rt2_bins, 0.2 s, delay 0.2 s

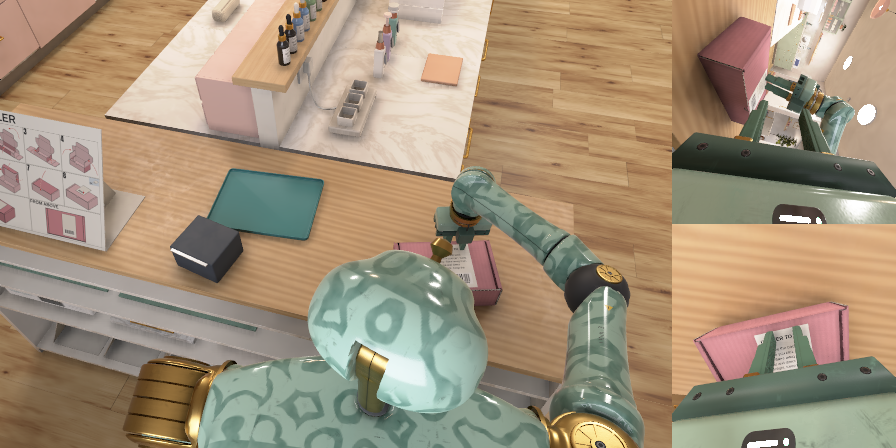R 621 -133 80, 13 3 -99, 18 -98 0, 25. L 442 -41 138, 93 -34 -11, 13 2 99, 44. Base. Camera -129 -4 1007, 63 12 -76, 16 -99 -2

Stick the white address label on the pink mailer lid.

0 114 126 125 128 128 128 197 127 149 140 128 129 128 125 128 128 128
